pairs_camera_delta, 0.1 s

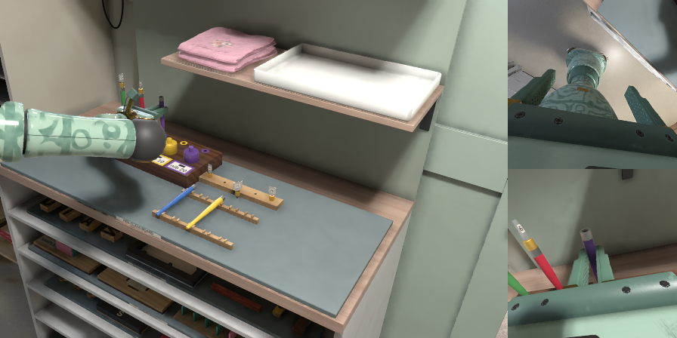R -265 -170 1437, 51 -34 79, 85 30 -43, 12. L -689 -242 1100, -4 85 52, 99 10 -7, 110. Base. Camera 1609, 5 -85 -52

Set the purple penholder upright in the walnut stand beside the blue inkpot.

R: position x=+0 y=+8 z=+4 rotation rx=+0.0 ry=-0.1 rz=+0.1 grip=-12 | L: position x=+0 y=+0 z=+0 | base forward=+0 left=+0 turn_left=+0.0
